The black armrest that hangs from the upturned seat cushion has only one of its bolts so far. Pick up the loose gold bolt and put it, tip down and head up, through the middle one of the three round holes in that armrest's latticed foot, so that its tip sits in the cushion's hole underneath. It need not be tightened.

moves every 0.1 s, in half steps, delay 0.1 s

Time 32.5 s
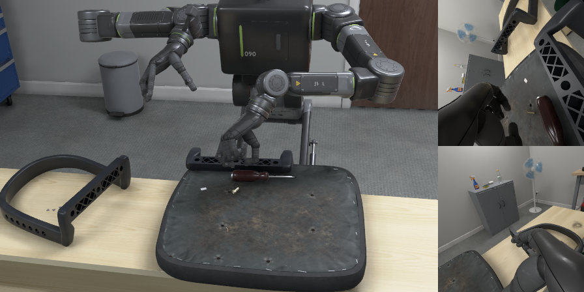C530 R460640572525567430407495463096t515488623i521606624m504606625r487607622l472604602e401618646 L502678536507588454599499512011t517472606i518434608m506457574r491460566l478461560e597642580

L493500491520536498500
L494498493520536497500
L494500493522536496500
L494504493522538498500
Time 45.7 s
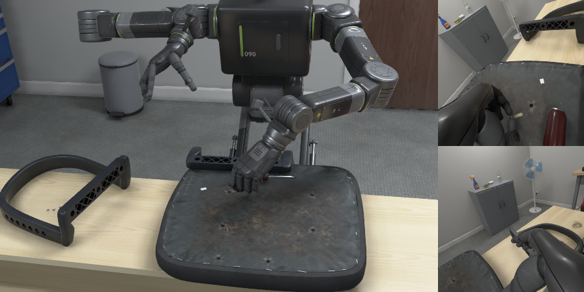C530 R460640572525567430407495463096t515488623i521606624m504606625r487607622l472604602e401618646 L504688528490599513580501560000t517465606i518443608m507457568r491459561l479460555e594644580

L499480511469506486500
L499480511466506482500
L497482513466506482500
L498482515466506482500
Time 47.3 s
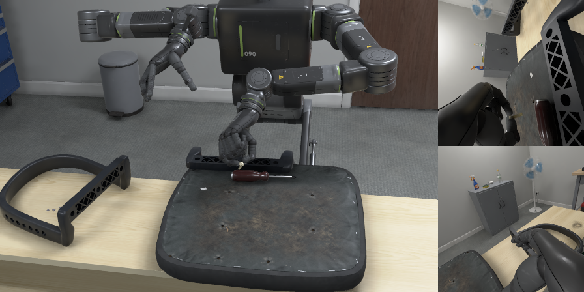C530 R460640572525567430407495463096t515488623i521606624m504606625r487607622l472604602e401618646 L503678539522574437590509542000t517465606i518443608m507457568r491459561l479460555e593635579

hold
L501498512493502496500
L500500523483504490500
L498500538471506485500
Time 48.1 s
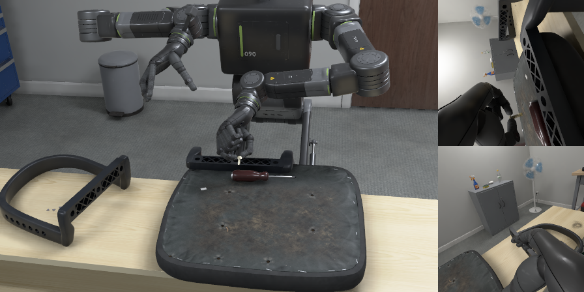C530 R460640572525567430407495463096t515488623i521606624m504606625r487607622l472604602e401618646 L502678549527550417593507535000t517465606i518443608m507457568r491459561l479460555e586637579

L491516565471504485500e451516501
L492518560478504489500t501498499i500503499e455520502
L495516549485502492500e463518502
L499510527
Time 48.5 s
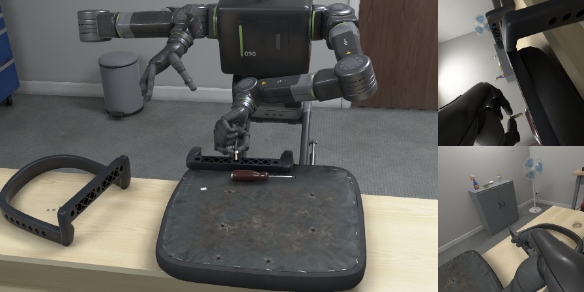C530 R460640572525567430407495463096t515488623i521606624m504606625r487607622l472604602e401618646 L500681559528534410595505531000t518465607i518443608m507457568r491459561l479460555e578640579

hold
L501498502498500501500
hold
hold
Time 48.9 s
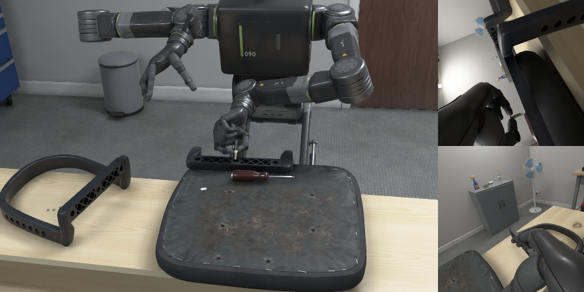C530 R460640572525567430407495463096t515488623i521606624m504606625r487607622l472604602e402618646 L500681561528532409595505531000t518465607i518443608m507457568r491459561l479460555e577641579

L502498501
L503500503501500496500
L503506503499500490500
L501512504499500488500
L501518502
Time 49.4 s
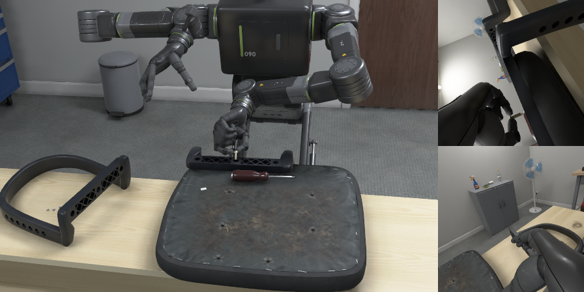C530 R460640572525567430407495463096t515488623i521606624m504606625r487607622l472604602e401618646 L500682561529530409595501531000t518465607i518443608m507457568r491459561l479460555e576641579

L501518502
L502516501
L503510503
L503508503
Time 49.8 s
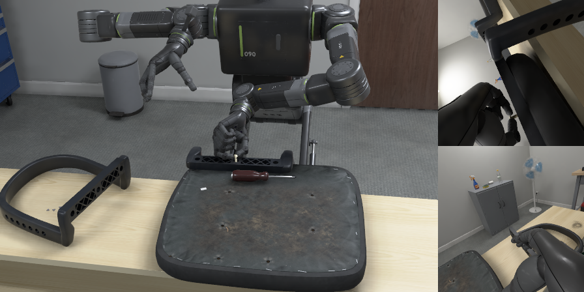C530 R460640572525567430407495463096t515488623i521606624m504606625r487607622l472604602e401618646 L500686561530529409595499531000t518465607i518443608m507457568r491459561l479460555e575643580

L501506502
hold
hold
hold
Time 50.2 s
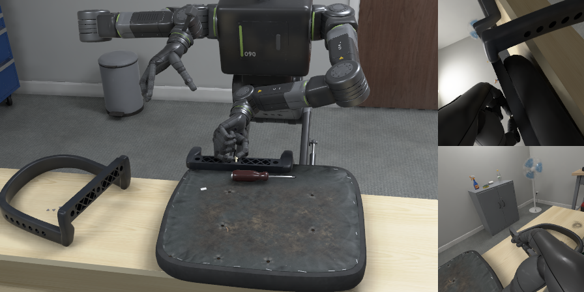C530 R460640572525567430407495463096t515488623i521606624m504606625r487607622l472604602e401618646 L500687561530529409595500531000t518465607i518443608m507457568r491459561l479460555e575644580

Lt500499500i500501499
Lt501500500i500500501
Lt500501500i500499500
Lt500502500i500498500
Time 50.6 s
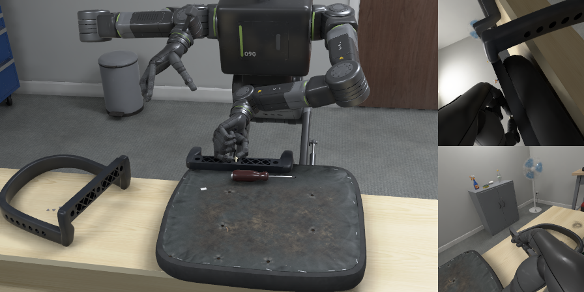C530 R460640572525567430407495463096t515488623i521606624m504606625r487607622l472604602e401618646 L500687561530530409595500531001t518466607i518443609m507457568r491459561l479460555e575644580

Lt500503501i499497500
Lt500504502i499496500
Lt500508500i499491499m500500502r500500502l500500502
Lt501508500i499490499l500501503
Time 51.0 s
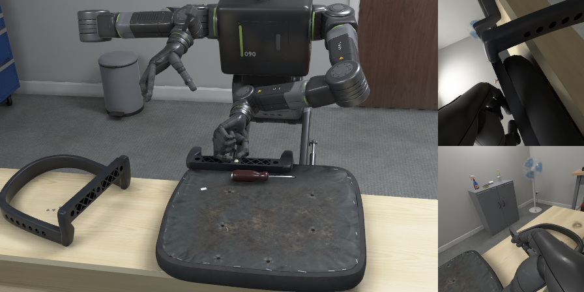C530 R460640572525567430407495463096t515488623i521606624m504606625r487607622l472604602e401618646 L500687561530530409595500531004t517468607i518441608m507457568r491459561l479460555e575644580

Lt501507499i499492499m500500505r499500503l500502503
Lt501504500i500497500l500501503
L502492501t501500500i500501500r500501503
L502480501t500496500i500503500m500500499r500500501l500499500
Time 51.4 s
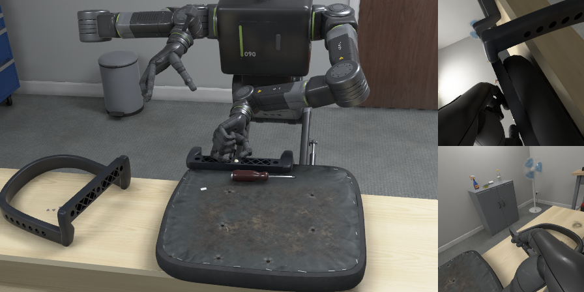C530 R460640572525567430407495463096t515488623i521606624m504606625r487607622l472604602e401618646 L500687561530530409595499531016t517476606i517431607m507457573r490459564l479461558e575644580

L505462503502500499500t500496499m500500497r500500498l501499498e505474496
L510446506504500501500i500502500e513462494
L521432515512500505500t500500499i500500499e529458494
L536426525524500510500t499505501i499495500m500500501r500500501l500501501e552460494
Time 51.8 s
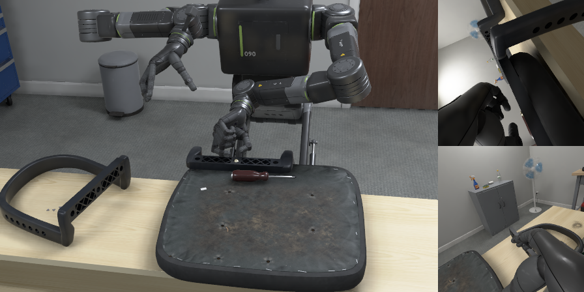C530 R460640572525567430407495463096t515488623i521606624m504606625r487607622l472604602e402618646 L501680562529531410595499531011t517472606i517434607m507457571r490459563l479460557e578638579

L549424534534500511500t499510501i499491500m500500503r500500502l500500502e569462495
L554428537539500512500t499509501i499490501m500500504l500500502e575464500
L551436535537500513500t499507500r500500502l500500502e569468503
L543446529530500510500t500503500
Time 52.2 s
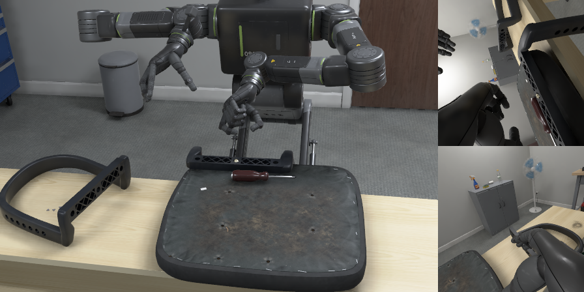C530 R460640572525567430407495463096t515488623i521606624m504606625r487607622l472604602e401618646 L508669567527549417595499530023t516480607i517426607m507457573r490459564l479461558e588633578

L531464521521498507500
L515480510
hold
L501498502500500500500
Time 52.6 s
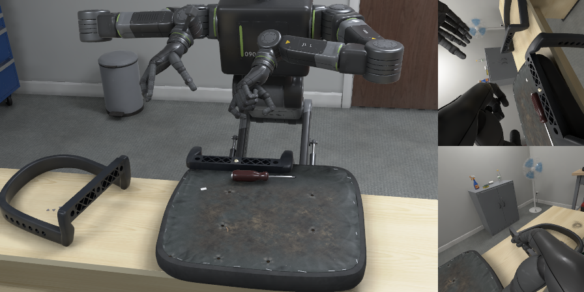C530 R460640572525567430407495463096t515488623i521606624m504606625r487607622l472604602e401618646 L514662571524563426595499531028t516483607i516423608m507457575r490460566l478461560e596629579

hold
L498500501t500497500i500503500
L482508501502500501500t500495500i500505500
L461522501505500503500i500505500
L438540501507502504500t501496500i501505500
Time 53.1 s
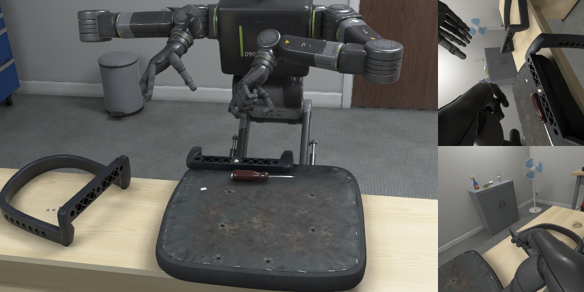C530 R460640572525567430407495463096t515488623i521606624m504606625r487607622l472604602e401618646 L512663571524564427595499531023t516480607i516427608m507457575r490460566l478461560e593630579

L425554500509502504500i501505500
L425566500509502504500i501505500
L430572501507502504500t500499500i500505500e443542503
L444566501505502505500t500497500i500505500
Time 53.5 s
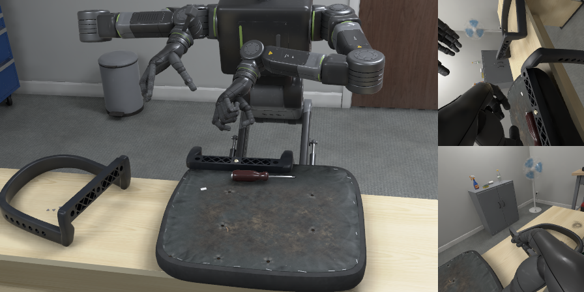C530 R460640572525567430407495463096t515488623i521606624m504606625r487607622l472604602e401618646 L498674571522569431595499530017t517477607i518433608m507457575r490460566l478461560e581638579

L459552501t500496500i500505500
L478532502503500503500t501496500i501505500
Lt501496500i501505500
Lt500496500i500505500
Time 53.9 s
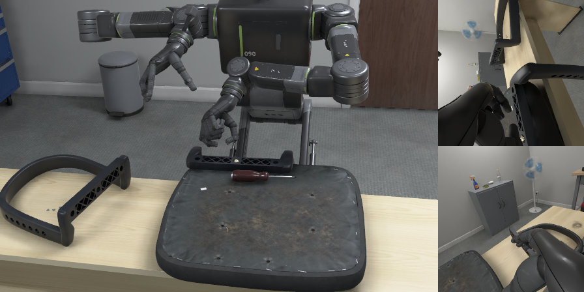C530 R460640572525567430407495463096t515488623i521606624m504606625r487607622l472604602e402618646 L491683572521570432596500529011t517473607i518438608m507457575r490459566l478461560e576642580

Lt500496500i500505500
Lt500496500i501505500
L502498499t500496500i501505500
Lt500496500i501505500
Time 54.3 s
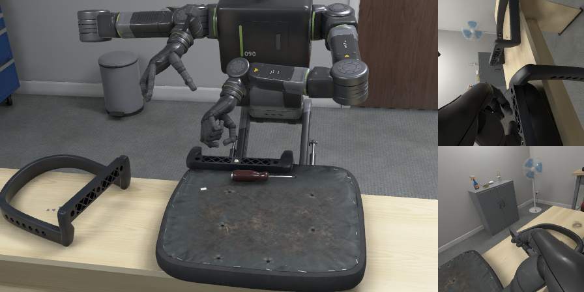C530 R460640572525567430407495463096t515488623i521606624m504606625r487607622l472604602e402618646 L491683572520571432596501529003t518468607i519444608m507457575r490460566l478461560e576643580

Lt500496500
L502512501500502500500t500496500
L502528501499502498500t500496500
L504538499t500496500
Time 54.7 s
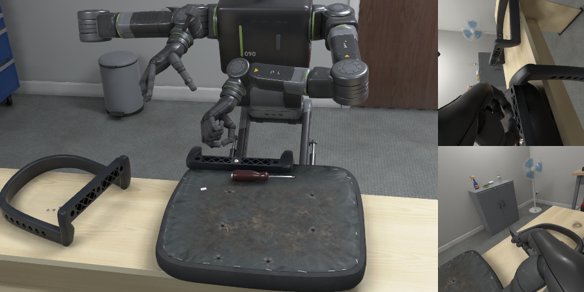C530 R460640572525567430407495463096t515488623i521606624m504606625r487607622l472604602e402618646 L490685571520571432596501529000t518463607i520449608m507457575r490459566l478461560e576644580

L503536497t500495499
L502522493t500499499i500501499
L500510494t500497498i500504498m500500498r500500499l501500499
L500498492t500498498i500503498m500500497r500500497l501500497
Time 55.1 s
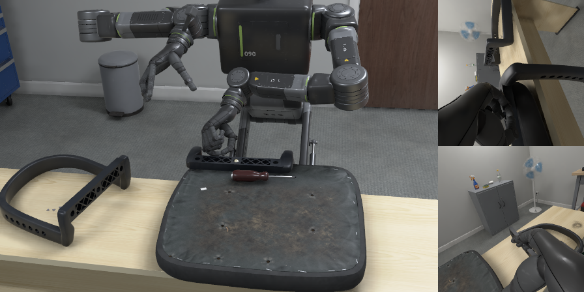C530 R460640572525567430407495463096t515488623i521606624m504606625r487607622l472604602e402618646 L491691570521570432596500529000t517461607i519448608m507457575r490459566l478461560e577647581

L500496494m500500497
L502496493m500500497r500500497
Lm500500497r500499498l500499498
Lr500499498
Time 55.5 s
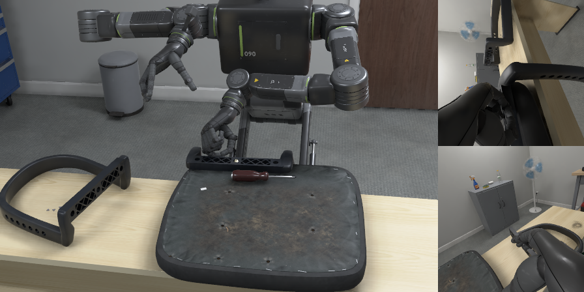C530 R460640572525567430407495463096t515488623i521606624m504606625r487607622l472604602e402618646 L490691569520570432596500528000t517461606i519450607m507457571r490460562l479461557e577647580

Lm500500498
Ll500500499
hold
L502498501501498502500t500498499
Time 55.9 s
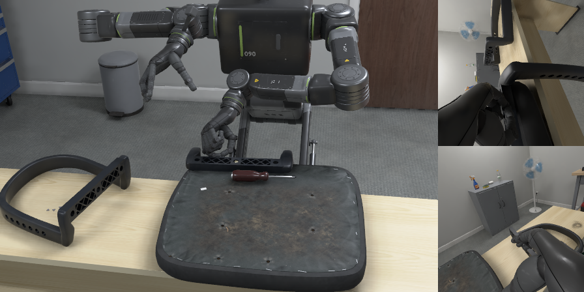C530 R460640572525567430407495463096t515488623i521606624m504606625r487607622l472604602e402618646 L490691569520570432596500529000t517461606i519449607m507457569r490459561l479460555e577647580

hold
L502498499
Lt501499499
hold
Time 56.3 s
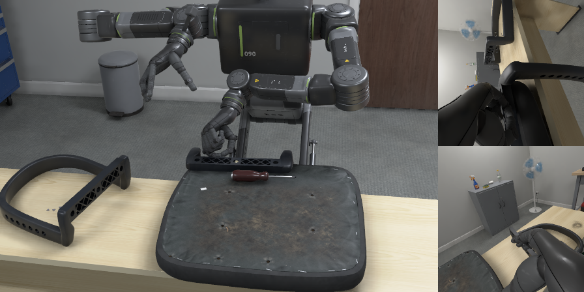C530 R460640572525567430407495463096t515488623i521606624m504606625r487607622l472604602e402618646 L490691569520571432596500529000t517461606i519449607m507457568r490459561l478460555e577647581

hold
L502496508i500501499
L504490515t500498499e493490498
L505468517
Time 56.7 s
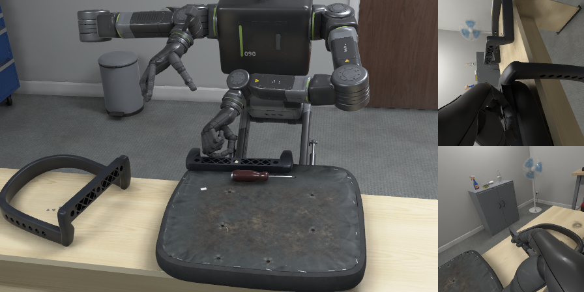C530 R460640572525567430407495463096t515488623i521606624m504606625r487607622l472604602e402618646 L491691569520571432596500529000t518461606i519449607m507457568r490459561l478460555e577647580

L512442513t500499499
L539424514t499505502i499494501m499500501r500500501l500500501
L573418515t499513502i498482502m499500502r500501503l500500502
L599424518t497519502i497476501m500499504r500502504e582454498
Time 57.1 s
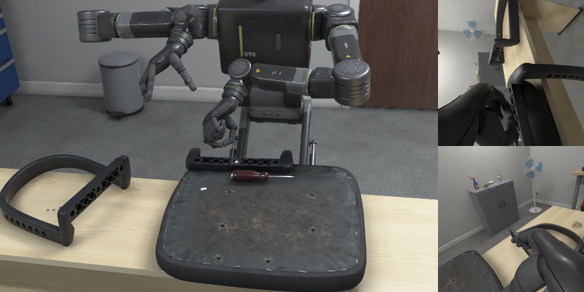C530 R460640572525567430407495463096t515488623i521606624m504606625r487607622l472604602e401618646 L495680572520571432596501529000t517463607i519446607m506457569r490459561l478460555e582640579

L605430519t498517500l500500502e592454503
L594444515t499511500i498488499m500500504r500500502l500500502
L576454512t500505499i499495499
L545474506t500502499r500499501
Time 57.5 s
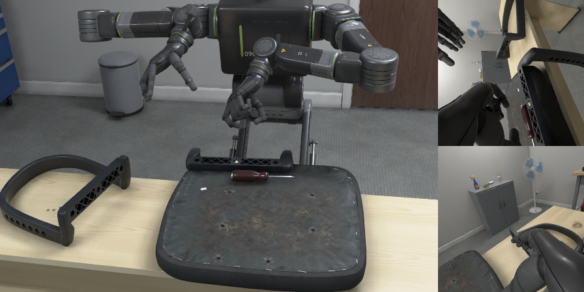C530 R460640572525567430407495463096t515488623i521606624m504606625r487607622l472604602e401618646 L513668575520571432596501529027t515482608i516423608m506456573r490460565l478460558e599633580

Lt500500499i500500499
Lt501500499i500501500l501501501
L501498502
hold
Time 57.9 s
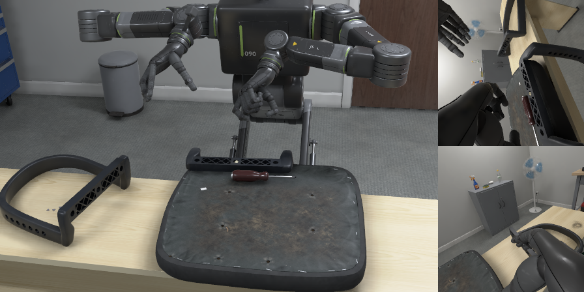C530 R460640572525567430407495463096t515488623i521606624m504606625r487607622l472604602e401618646 L517666575520571432596501529028t515483607i516423607m506456574r490460566l478460559e601632580

hold
hold
hold
hold
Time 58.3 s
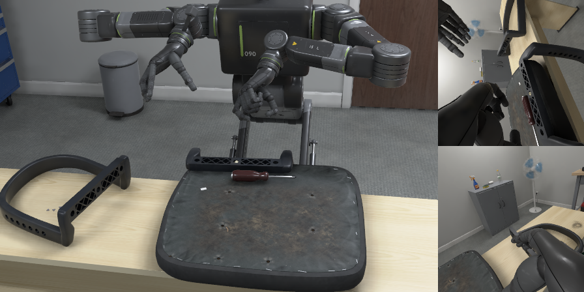C530 R460640572525567430407495463096t515488623i521606624m504606625r487607622l472604602e401618646 L517666575520571432596500529028t516483606i516423608m506456574r490460566l479461559e601632580

hold
hold
hold
hold
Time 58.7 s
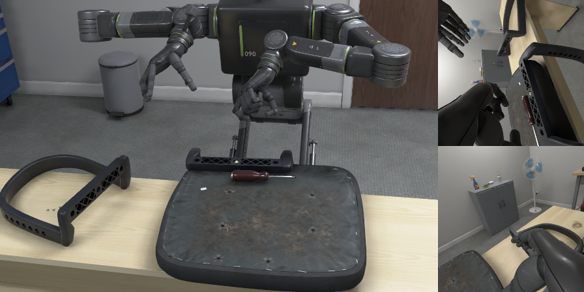C530 R460640572525567430407495463096t515488623i521606624m504606625r487607622l472604602e401618646 L517666575520571432596500529028t516483606i516423608m506456574r490460566l479461559e601632580

done
